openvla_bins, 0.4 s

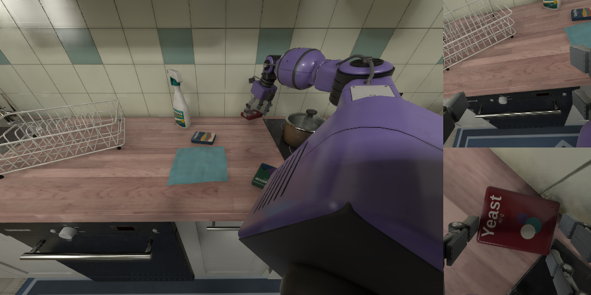R 176 -192 802, -16 60 79, 87 -29 40, 99. L -350 68 130, -13 -9 99, 99 -5 12, 128. Camera 380, 0 -81 -59

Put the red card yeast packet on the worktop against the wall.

114 121 120 128 143 138 192 128 128 128 128 128 128 255
